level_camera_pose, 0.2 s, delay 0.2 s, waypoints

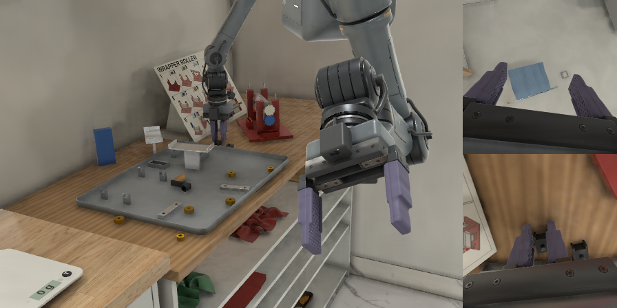R -68 626 1827, 0 100 0, 93 0 -36, 22. L 120 291 524, -11 54 -84, 81 -44 -39, 94. Base. Camera 1499, -1 35 94, 100 4 0
R483657707500600500593500464022 L530573381489554416581456461094 B500500500

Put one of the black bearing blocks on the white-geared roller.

R483654707500600499594500465000
